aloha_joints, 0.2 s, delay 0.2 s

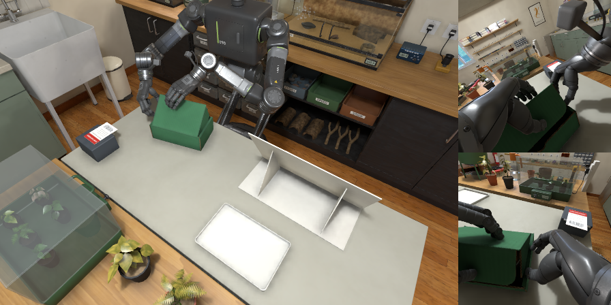R joints 46 36 -36 106 52 -71 55, 532 -112 893, -5 54 -84, 100 1 -5, 39, tips 13 20 124, 23 74 125, 6 75 125, -10 40 66, -22 39 59. L joints 63 23 -63 118 20 -81 71, 496 -32 948, 27 -31 -91, -93 14 -33, 56, tips 15 -10 125, 21 -81 125, 4 -81 125, -12 -84 121, -27 -86 109. Torso joints 250. Base. Camera 1176 644 1660, -58 -34 -75, -52 86 1
[1.093, 0.393, -1.100, 2.058, 0.348, -1.412, 1.239, 0.58, 0.015, -0.010, 0.125, 0.021, -0.081, 0.125, 0.004, -0.081, 0.125, -0.012, -0.084, 0.121, -0.027, -0.086, 0.109, 0.803, 0.631, -0.627, 1.849, 0.901, -1.233, 0.952, 0.41, 0.013, 0.020, 0.124, 0.023, 0.074, 0.125, 0.006, 0.075, 0.125, -0.010, 0.040, 0.066, -0.022, 0.039, 0.059, 0.250, 0.000, 0.000, 0.000]

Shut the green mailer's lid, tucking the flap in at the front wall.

[1.100, 0.389, -1.054, 1.919, 0.499, -1.346, 1.180, 0.52, 0.015, -0.014, 0.124, 0.021, -0.079, 0.125, 0.004, -0.081, 0.124, -0.012, -0.078, 0.121, -0.027, -0.080, 0.109, 0.784, 0.627, -0.637, 1.852, 0.873, -1.215, 0.957, 0.39, 0.010, 0.022, 0.124, 0.023, 0.074, 0.125, 0.006, 0.075, 0.125, -0.010, 0.040, 0.066, -0.021, 0.039, 0.060, 0.249, 0.000, 0.000, 0.000]
